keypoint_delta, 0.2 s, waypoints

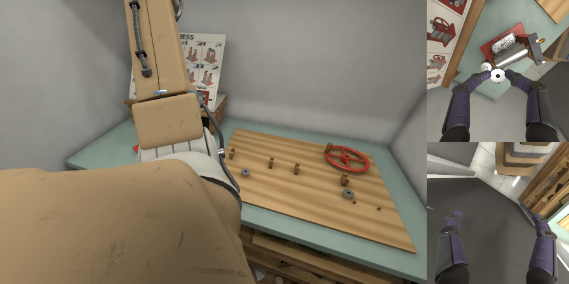R 349 181 -248, 0 100 0, -17 0 99, 126, tips 0 -74 146, 0 74 147. L -199 208 612, 0 100 0, 29 0 -96, 23, tips 0 20 146, 0 -20 146. Base. Head 80 36. Camera 479, 0 59 81, 100 0 0

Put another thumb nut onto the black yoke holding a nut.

R500500499 L466501494501500516496500483t500494498i500510497 B500500500
